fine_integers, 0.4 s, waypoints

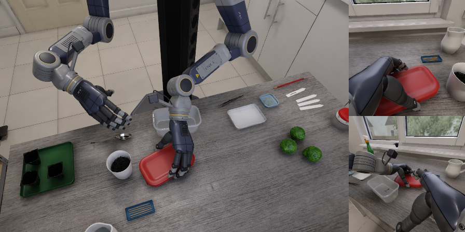R 440 81 118, -49 47 -73, 54 82 17, 96, tips 15 -33 110, 21 125 111, 4 126 113, -13 126 109, -29 119 90. L 510 269 26, 54 -24 -81, -53 -84 -10, 90, tips 15 8 124, 21 -94 126, 4 -100 125, -13 -99 122, -27 -101 104. Camera 756 433 649, -53 -28 -80, -46 89 -1
44024,8059,11818,-6252,-23663,-4670,9600,1535,-3321,10974,2125,12545,11059,421,12552,11254,-1271,12627,10867,-2912,11888,9044,51044,26939,2586,27866,-8492,9459,9024,1453,813,12416,2111,-9380,12627,362,-10042,12532,-1263,-9887,12190,-2709,-10143,10382

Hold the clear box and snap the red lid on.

43996,8118,11789,-6197,-23681,-4667,9600,1534,-3073,11183,2138,11753,11651,389,11758,11830,-1254,11649,11577,-2837,11254,9562,49518,27448,8909,27839,-8498,9451,7524,1060,-1345,12715,2011,-8780,12727,462,-9142,12632,-1061,-9303,12267,-2812,-9734,10635
